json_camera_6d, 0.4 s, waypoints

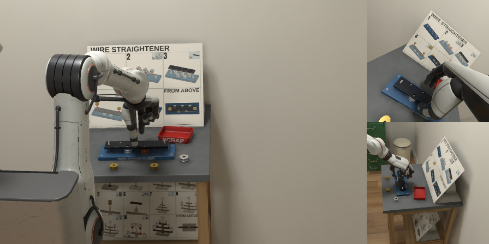R -154 43 2001, 4 86 51, 5 -51 86, 62, tips 21 25 177, 34 108 178, 9 108 178, -14 57 94, -30 55 84. Camera 994, -4 -89 -45
{"arm": {"position": [-0.154, 0.043, 2.001], "rotation": [-0.998, 0.007, 0.066, 0.054, -0.510, 0.859], "gripper": 0.062, "thumb": [0.021, 0.025, 0.177], "index": [0.034, 0.108, 0.178], "middle": [0.009, 0.108, 0.178], "ring": [-0.014, 0.057, 0.094], "little": [-0.030, 0.055, 0.084]}}

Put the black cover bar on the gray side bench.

{"arm": {"position": [-0.153, 0.057, 2.008], "rotation": [-0.998, 0.004, 0.067, 0.056, -0.508, 0.859], "gripper": 0.051, "thumb": [0.021, 0.030, 0.176], "index": [0.034, 0.102, 0.178], "middle": [0.009, 0.103, 0.178], "ring": [-0.015, 0.057, 0.094], "little": [-0.030, 0.056, 0.084]}}
